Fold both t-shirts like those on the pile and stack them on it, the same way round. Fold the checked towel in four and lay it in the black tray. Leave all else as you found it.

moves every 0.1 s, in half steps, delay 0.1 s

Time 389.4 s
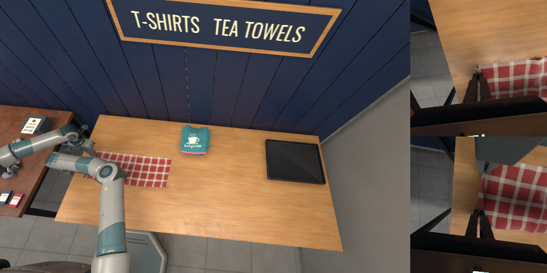C562 R328793336504600506600496491007e405709308 L331793366503600493599497490007e269706314

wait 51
R502488498 L502488498e506490504
R504472498 L502472496
R504454498 L502454498
R504444498 L502442498
R504438498 L504438496
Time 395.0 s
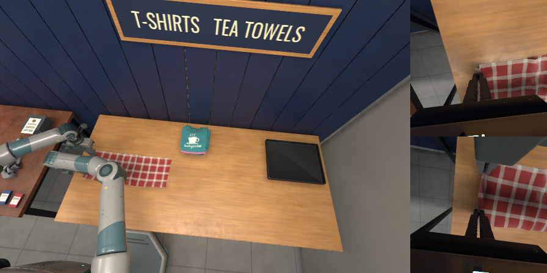C562 R328789336504600506599496491007e406707308 L331789366502600493599497490007e268704314

R504436498502500502500 L504436496
R502434498 L504434498
R502430498500500502500 L502432498
R502428498 L504426498500500502500
R504426498 L502426496
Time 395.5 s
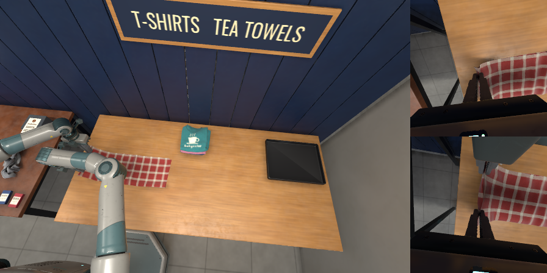C562 R328774336503600507600497491007e408698309 L331775366502600493599497490007e267696314

R504424498500500502500 L504422498
R504420498 L504420498
R504418498 L504416498500500502500
R504414498 L504416498
R504412496500500502500 L504412498
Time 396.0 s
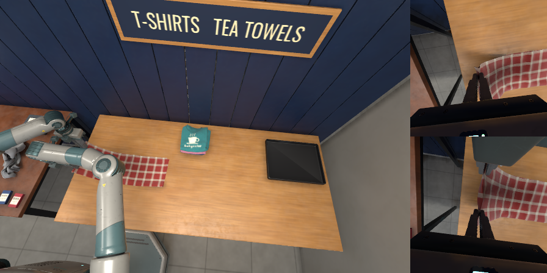C562 R329760336503600507600498491007e409690310 L331760366501600493600498490007e267690314

R502410498 L504410498498500502500
R504408496 L504406498
R504404498 L504404496e518446501
R504400498500500502500 L504400496500500502500e516448499
R504398498 L504396498e520444499
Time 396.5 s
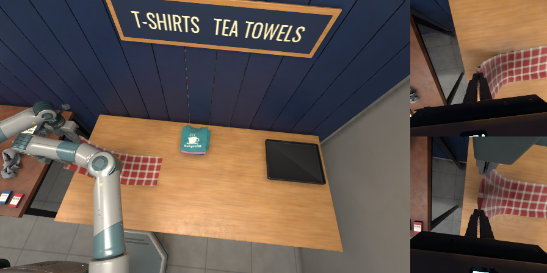C562 R329742336502600507600499491007e410680309 L332742366500600493600499490007e269680313

R504394496 L504394498
R504396496 L504398498500500502500
R502424496 L502424496
R502456498 L502456496
hold
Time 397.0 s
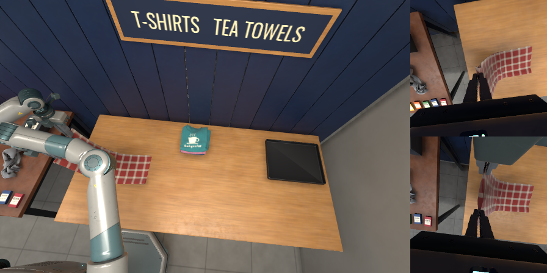C562 R329722335501600507600500491007e409668306 L332723366499600493600500491007e272669312

R502496500
hold
hold
hold
hold
R504498496 L504496496
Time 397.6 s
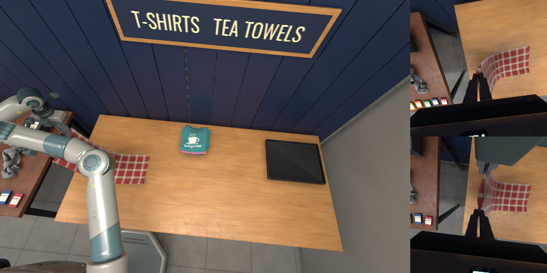C562 R329722336501600507600500491007e409668306 L332723366499600493600500490007e272669312

hold
hold
hold
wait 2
R514502497500500502500 L514502497
R528508494500500504500 L528508496500500502500
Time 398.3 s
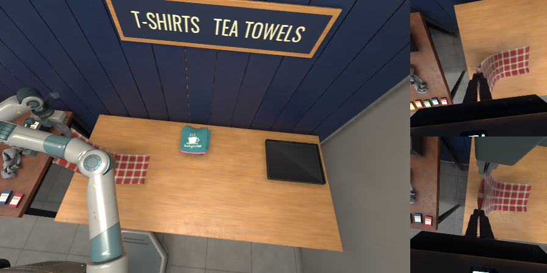C562 R330722336501600507600500491007e410668306 L332722366499600493600500490007e272668313

R544514493 L542512493500500504500
R552516493500500504500 L552516493500500506500
R558520492500500504500 L558520492
R562522492500500506500 L562524492502500506500
R568528492500498506500 L566528492
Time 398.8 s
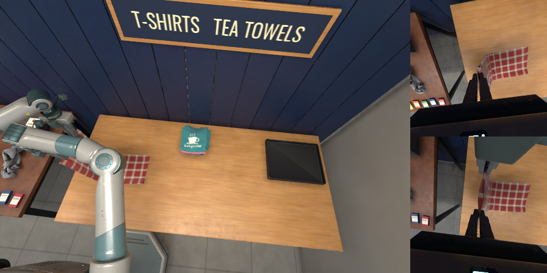C562 R338726335498600507600502491007e423671309 L341726365497600493600503491007e280669316

R572532492500498506500 L572532492500498506500
R578536491500498506500 L576536491500498506500
R580540491498500506500 L578540491500498508500
R582544491498500506500 L580544491
R581548489498500508500 L579548489502500508500
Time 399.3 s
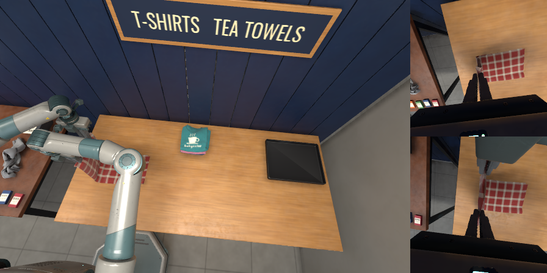C562 R353733334494600508599507492007e441677310 L355733364492599493599507492007e293672320

R583552489500498508500 L581554489502500508500
R583556489500498508500 L582556491502500508500
R584560491500498508500 L584560491500498508500
R584562491500500508500 L582562491500498506500
R582566491500500508500 L580564491500498508500
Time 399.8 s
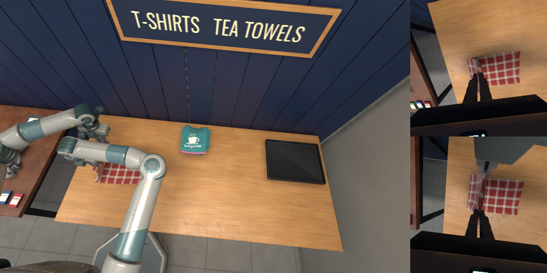C562 R369744332488599508599513493007e462687307 L372745363487599494599513492007e310678322

R581566489500500506500 L578566491502498508500
R577568489498498506500 L576568491502500508500
R576568491498498506500 L574568491502500506500
R572568492500498508500 L570568492502500506500
R570568492500498508500 L568568492502498506500
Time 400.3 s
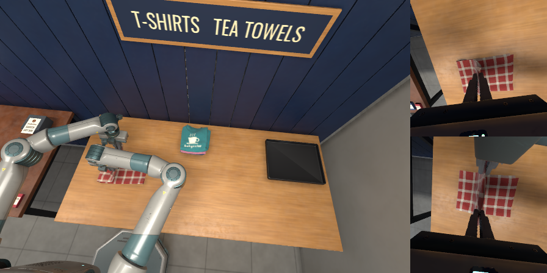C562 R386758331483598508598517493007e480698301 L387758362482598494598518493007e328686322

R566568492500500508500 L564568492500498508500
R562566492500500506500 L560568492500498508500
R556566493500500506500 L556566493502500506500
R552564493500498506500e554536459 L552564493502500506500
R548560495500498506500 L546558495502500506500
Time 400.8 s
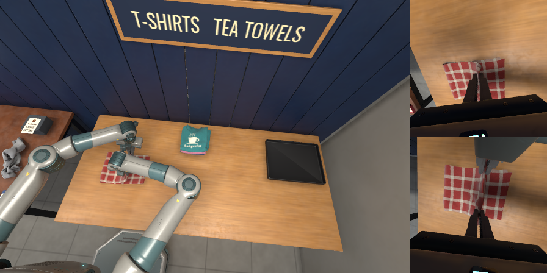C562 R399772330478597508597523494007e493708292 L400773361477597494597523494007e346695318

R544554495 L542556495
R540552496500500504500 L538550496502500504500
R536548494502500504500 L534548494502500504500
R530542496502500504500 L528540496
R524534497502500504500 L522534495502500504500
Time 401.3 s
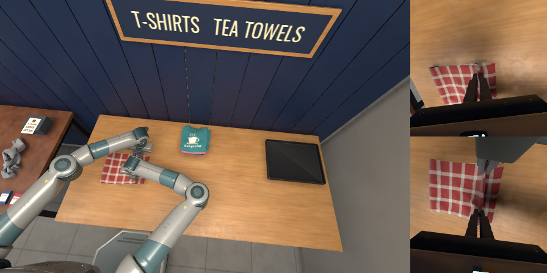C562 R407783329474596508596526495007e501713285 L409784360473596494596526494007e362704311

R516522497 L514522497
hold
hold
L496498496
hold
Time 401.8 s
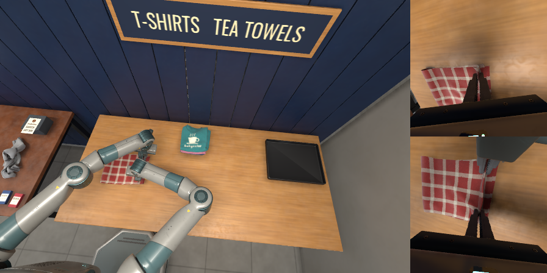C562 R410787329473596509596528495007e502715283 L412788360472596494596528494007e368707307

hold
hold
hold
R496498498 L492496496
R494498498 L490496497
hold
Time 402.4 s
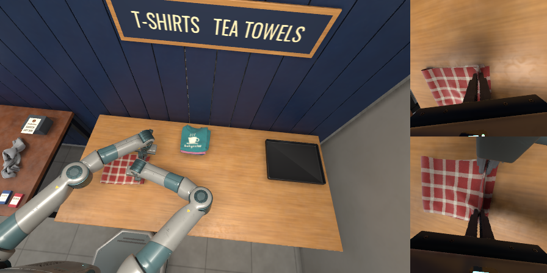C562 R410787329473596509596528495007e502715283 L412788360472596495596528494007e367707308

hold
hold
hold
R498498498500500500503 L496498496500500500503
R498496498500500500512 L496498496500500500512
hold
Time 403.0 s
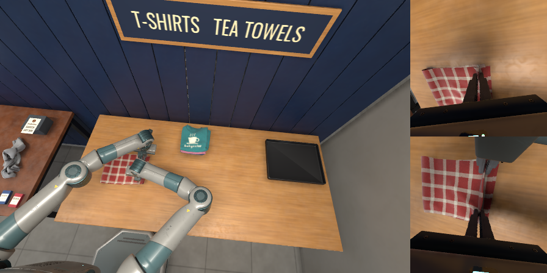C562 R410787329473596509596528495018e502715283 L411788360472596495596528494019e367707308

R500496498500500500510 L498496494500500500510
hold
R502496498 L500496494
R504496498500500498500 L502496494500500496500
R508496498500500494500 L506496494500500492500
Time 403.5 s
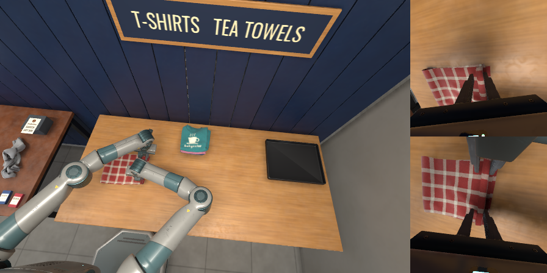C562 R410787329473596509596528495029e502715283 L412788360472596494596528494029e368707307

R514496497499500490500 L510496495499500488500
R518496499499500486500 L518496495499500486500
R528496498497500486500 L526496494499500486500
R536498496497500484500 L534494494499500486500
R542498495497500486500 L540494494499500486500
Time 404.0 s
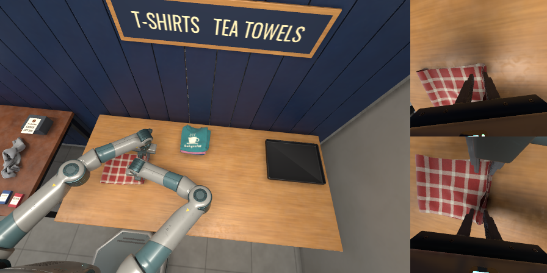C562 R413787329479597508598522495029e502713284 L415788360479597494598521494029e365706309

R546496495499500486500 L546494493499500486500
R538496496499500488500 L536496494499500488500
R524496497 L522498493
L506498494
hold
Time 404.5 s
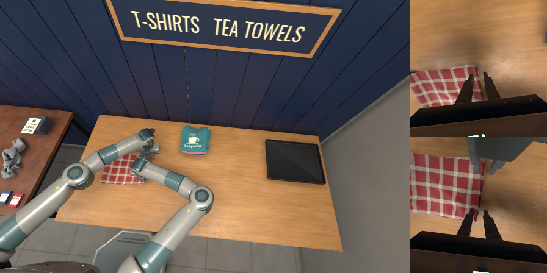C562 R421786329487599507599513494029e503711283 L423787360487599493599513494029e370707306

hold
hold
hold
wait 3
R498482498 L494480494
R496466498500500500504 L492466494500500500504
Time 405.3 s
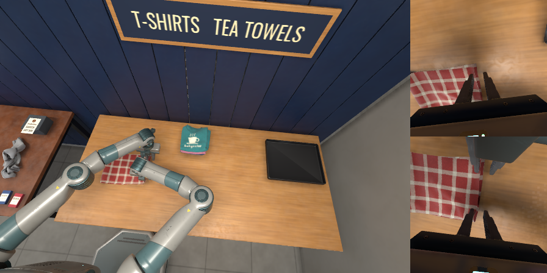C562 R422786329488599507599512494029e503710283 L423787360487599493599512494029e370707306

R494456498 L490456495
R488458499 L486456495500500500503
R474464500500498496500 L474464496500498496500
R458472501500498492505 L456470499500498492503e415488547
R430476502499498490500 L428476500499498490500
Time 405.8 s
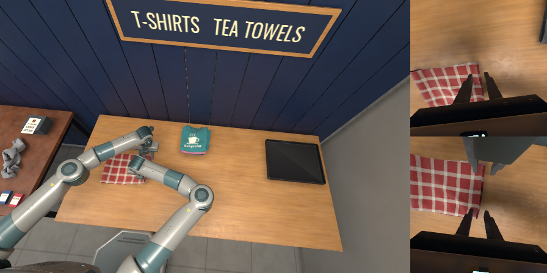C562 R420779329489599507599512495038e501707286 L421780359488599493599512495038e360701312

R404480504501498488500e414486567 L402478502499498488500
R382482503501498488500e390482577 L380480503499498488500
R372484504501500488505 L370482502499498488505
R368486504501500490500 L366486500499500488500
R370490504499500490500 L368490500499500488500
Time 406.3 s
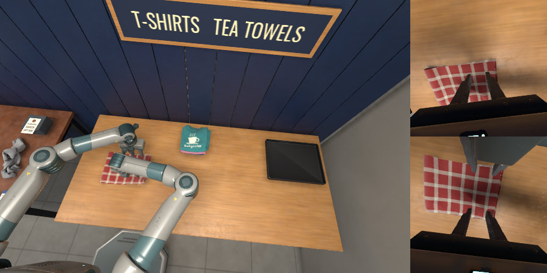C562 R402776330496600507600505496043e485704297 L403777360495600494600505496043e334699322

R374498504499498490500 L372496502497500490500
R378504503499498490500 L376504502497498490500
R380510503501498490500 L378512503497500490500
R384516503501500490500 L382518501497500490500
R396520502501500490500 L394520502499500490500
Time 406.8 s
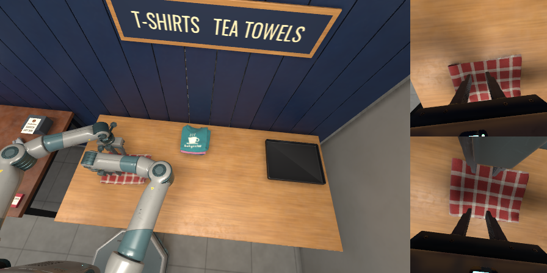C562 R374776331504600506600496496043e452703310 L375777361503600493600497496043e297700323

R410524502502500492500 L410524500499500490500
R432526500502500494500 L430526500
R450526499 L450526499
R466528500 L466526500
R478528499 L478526499
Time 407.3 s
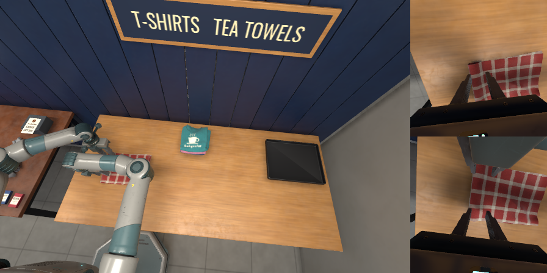C562 R359781332509599506600491496043e436705311 L360782362508599493600491496043e284703320

R488520499 L486520499
R494510498
hold
hold
L502498496
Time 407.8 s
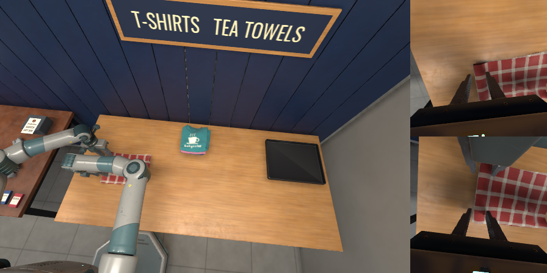C562 R356785332509599507600491496043e433708311 L356785362508599493600491496043e281705319

hold
hold
L502498498
R504498498 L506498500
L508498502
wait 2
L502498498
